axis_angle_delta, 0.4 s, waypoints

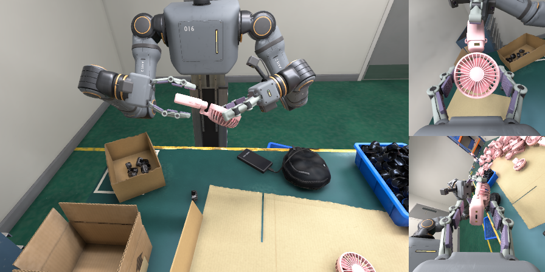R 500 -5 379, -2 97 -24, 53 -20 -83, 58. L 498 86 337, 40 -87 -28, -85 -23 -47, 84. Camera 992 96 660, -78 -10 -62, -8 100 -5

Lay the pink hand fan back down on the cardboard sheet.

right position: 0.0 -3.9 1.0; rotation: -0.37 0.66 -0.66 0.9
left position: 0.0 1.0 -0.5; rotation: -0.99 -0.16 0.00 0.1; gripper: 7.4
